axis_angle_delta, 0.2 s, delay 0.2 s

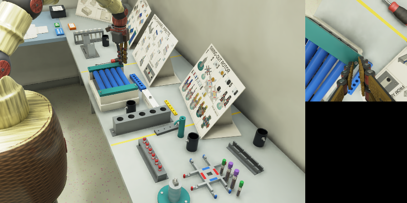R 583 538 124, 1 0 -100, 77 64 1, 13. Base. Camera 205 -851 886, 31 75 -59, 93 -36 3

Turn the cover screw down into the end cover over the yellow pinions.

position: 0.3 0.5 0.0; rotation: -0.01 0.00 1.00 57.0
base: 0.0 0.0 0.0
